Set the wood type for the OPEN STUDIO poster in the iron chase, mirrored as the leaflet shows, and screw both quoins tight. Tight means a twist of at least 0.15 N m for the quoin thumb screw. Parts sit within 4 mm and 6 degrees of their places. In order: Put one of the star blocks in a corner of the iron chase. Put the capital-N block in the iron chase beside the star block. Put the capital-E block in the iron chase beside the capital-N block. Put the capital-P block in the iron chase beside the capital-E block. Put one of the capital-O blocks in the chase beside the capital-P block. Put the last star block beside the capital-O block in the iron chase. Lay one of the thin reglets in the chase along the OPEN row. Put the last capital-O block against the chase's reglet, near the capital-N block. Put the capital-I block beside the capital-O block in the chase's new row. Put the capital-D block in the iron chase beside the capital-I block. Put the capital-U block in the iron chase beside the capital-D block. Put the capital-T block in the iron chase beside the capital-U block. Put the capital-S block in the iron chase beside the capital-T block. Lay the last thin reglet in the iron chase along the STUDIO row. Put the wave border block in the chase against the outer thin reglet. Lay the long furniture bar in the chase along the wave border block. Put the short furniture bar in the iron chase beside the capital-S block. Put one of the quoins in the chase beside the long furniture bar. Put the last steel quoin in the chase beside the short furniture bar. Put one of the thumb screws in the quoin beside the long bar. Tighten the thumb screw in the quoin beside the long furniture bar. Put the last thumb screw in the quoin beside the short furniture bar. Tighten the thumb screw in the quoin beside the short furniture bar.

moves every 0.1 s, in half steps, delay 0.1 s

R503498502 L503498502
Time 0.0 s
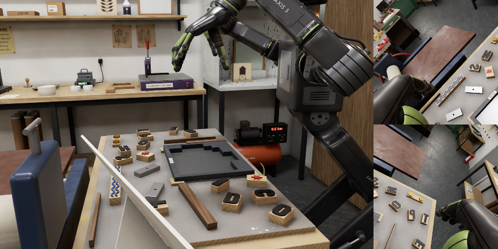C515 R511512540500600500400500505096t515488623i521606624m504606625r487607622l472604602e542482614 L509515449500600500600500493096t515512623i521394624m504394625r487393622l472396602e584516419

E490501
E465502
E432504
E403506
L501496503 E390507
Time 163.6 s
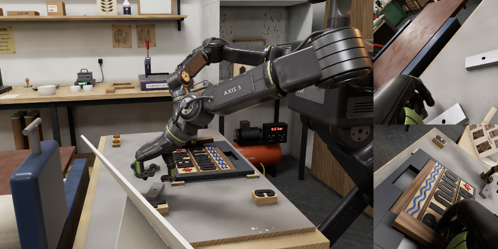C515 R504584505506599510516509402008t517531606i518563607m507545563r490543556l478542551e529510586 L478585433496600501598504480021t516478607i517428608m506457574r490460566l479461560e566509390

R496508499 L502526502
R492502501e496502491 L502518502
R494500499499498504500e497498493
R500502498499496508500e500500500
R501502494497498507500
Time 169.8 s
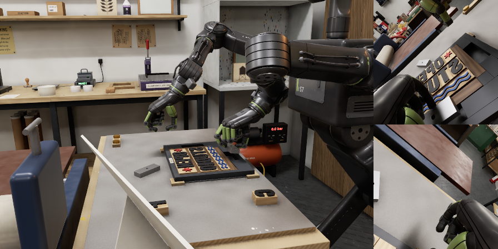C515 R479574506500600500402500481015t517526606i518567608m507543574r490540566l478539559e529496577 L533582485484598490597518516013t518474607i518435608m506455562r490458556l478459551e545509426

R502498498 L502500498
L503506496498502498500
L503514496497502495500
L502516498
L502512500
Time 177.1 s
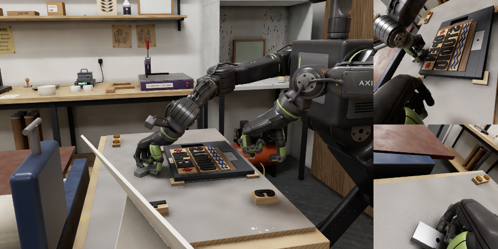C515 R470593465485598490427496568013t517526606i517566607m507543571r490541564l479539558e530532521 L543569427500600500582500443021t516478607i517429608m506456574r490460566l479461559e623516367

R502470502m500500497e499498504
R501458504t500509497m500500497r500500497l500500498e497488506
R503450505500498500500m500500497r500500497l500500498e494478509
R506448509500488500500e486470532
R513454519500474502500m500500497r500501497l500501498
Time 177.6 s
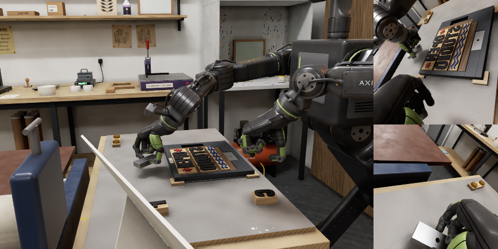C515 R471584465486598490425496566013t517527607i518566607m506543567r491540559l479540554e528530523 L543569427500600500582500443021t516478607i517429608m506456574r490460566l479461559e623516367

R521470530499460504500
R528486538499448504500 L501496504
R530494544500438502500t501509496m500501499r499501499l500501499
R534496549500430502500e489488622
R538498550499428504500e501486626
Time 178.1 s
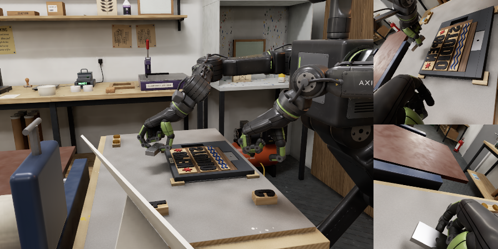C515 R476579472488598485406494533013t517527607i518566607m506544564r490542557l479541552e522526547 L543569427500600500582500443021t516478607i517429608m506456574r490460566l479461559e623516367

R540498548497428504500e512496622
R536496547495428503500e520498612
R534496547495428503500e527492607
R534496547496428501500e531486595
R534496547496428501500
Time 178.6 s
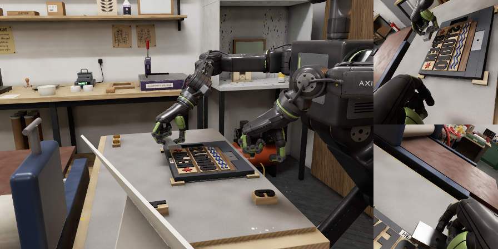C515 R487579486499597478408490461013t517527607i518566607m506544563r490542557l478541551e525524579 L543569427500600500582500443021t516478607i517429608m506456574r490460566l479461559e623517367

R529496542496436501500
R524496537496444501500
R522496535496448501500
R520496532496450499500
R521498530496450499500e516542523
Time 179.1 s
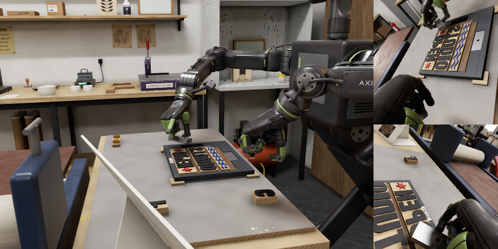C515 R495579496510597478443487419013t517527607i518566607m506544563r490542557l478541551e533520595 L543569427500600500582500443021t516478607i517429608m506456574r490460566l479461559e623517367

R524498533496444499500e514562515
R529504540496436497500e509560504
R531506542494434497500e503544494
R530510536494438497500e495526485
R523516529496450497500
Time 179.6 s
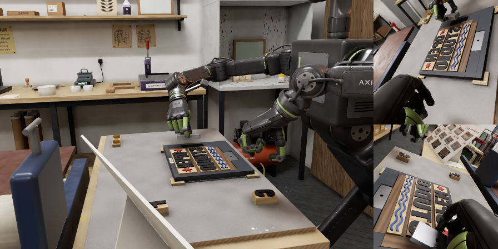C515 R503580506523596483493484402013t517527607i518566607m506544563r490542557l478541551e536533598 L543569427500600500582500443021t516478607i517429608m506456574r490460566l479461559e623516367

R517514519498464500500
R512510512500478500500
R507502505500490500500
hold
hold
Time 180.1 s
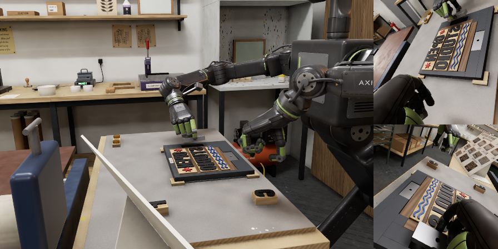C515 R506583510527595487516482403013t517527607i518566607m506544563r490542557l478541551e535536595 L543569427500600500582500443021t516478607i517429608m506456574r490460566l479461559e623516367

R500498502
R500502502502500498500
R502508500506498499500
R502514498508498501500
R502514500
R498510502
